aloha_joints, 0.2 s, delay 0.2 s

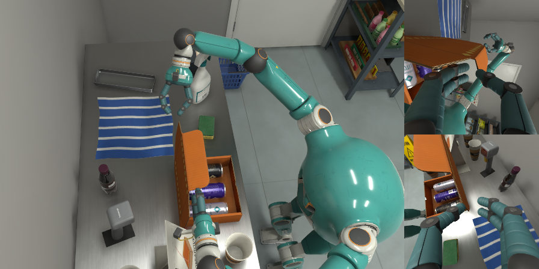R joints 139 74 -83 52 141 -91 37, 621 -247 282, 21 69 -69, 96 -28 0, 22, tips 0 -20 145, 12 19 146, -12 19 146. L joints 109 64 -43 75 -36 69 -48, 581 66 283, 0 -96 -27, 2 -27 96, 11, tips 0 16 143, 12 -12 144, -12 -12 144. Torso joints 369. Base. Camera 698 478 1307, -13 -51 -85, -99 13 7
[1.911, 1.122, -0.756, 1.302, -0.631, 1.211, -0.838, 0.09, 0.000, 0.016, 0.143, 0.012, -0.012, 0.144, -0.012, -0.012, 0.144, 2.434, 1.285, -1.447, 0.902, 2.458, -1.586, 0.640, 0.17, 0.000, -0.020, 0.145, 0.012, 0.019, 0.146, -0.012, 0.019, 0.146, 0.369, 0.000, 0.000, 0.000]

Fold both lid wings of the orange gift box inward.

[2.030, 1.090, -0.750, 1.076, -0.766, 1.500, -1.192, 0.17, 0.000, 0.020, 0.145, 0.012, -0.019, 0.146, -0.012, -0.019, 0.146, 2.434, 1.286, -1.447, 0.903, 2.457, -1.586, 0.641, 0.17, 0.000, -0.020, 0.145, 0.012, 0.019, 0.146, -0.012, 0.019, 0.146, 0.369, 0.000, 0.000, 0.000]
